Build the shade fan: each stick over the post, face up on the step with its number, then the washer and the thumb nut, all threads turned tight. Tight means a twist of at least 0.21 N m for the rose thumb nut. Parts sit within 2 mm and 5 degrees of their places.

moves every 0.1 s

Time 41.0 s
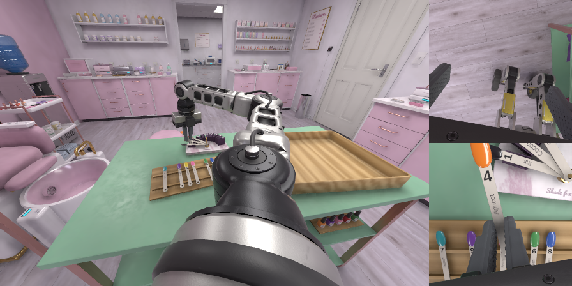C531 R473581393494599508586501552011e538535351 L388522189500600500525500597110e439486142 E424531

R527505552501493499500e491501503
R522506544501494499500
R517506535501496500500
R512507525501497500500
R507508515
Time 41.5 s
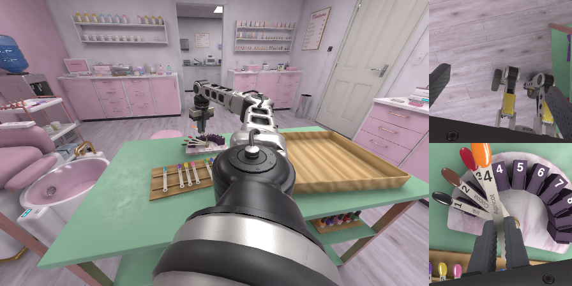C531 R485584415493599508580501560011e532535353 L388522189500600500525500597110e439486142 E424531

R503509507
R500508503
R499505501
R499502500
hold
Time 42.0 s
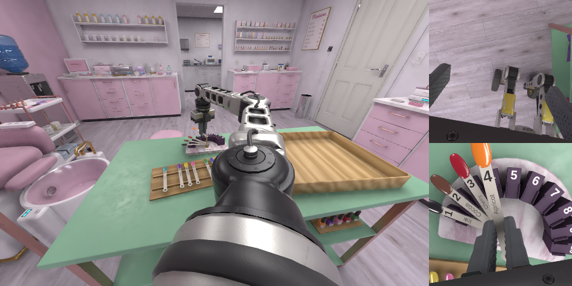C531 R486587417494599508580500560011e531535353 L388522189500600500525500597110e439486142 E424531

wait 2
R500501500
R500503500
R501506500
R501508500
R500511500
